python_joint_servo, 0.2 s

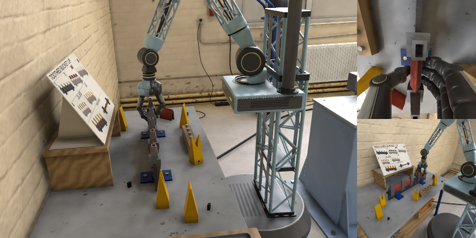R joints 8 25 18 130 -17 26 19, 546 67 112, 2 1 -100, 100 7 2, 21, tips 0 -24 175, 30 20 178, 0 20 178, -30 20 178. Torso joints 462. Camera 425 1503 660, -1 -93 -37, -100 2 -4
arm.servo_j([0.148, 0.431, 0.322, 2.266, -0.291, 0.459, 0.334])
arm.gripper.move(0.021)
arm.move_thumb(0.000, -0.024, 0.175)
arm.move_index(0.030, 0.020, 0.178)
arm.move_middle(0.000, 0.020, 0.178)
arm.move_ring(-0.030, 0.020, 0.178)
torso.move(0.462)

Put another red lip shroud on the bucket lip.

arm.servo_j([0.147, 0.432, 0.321, 2.265, -0.291, 0.458, 0.335])
arm.gripper.move(0.006)
arm.move_thumb(0.000, -0.010, 0.170)
arm.move_index(0.030, 0.012, 0.175)
arm.move_middle(0.000, 0.012, 0.175)
arm.move_ring(-0.030, 0.012, 0.175)
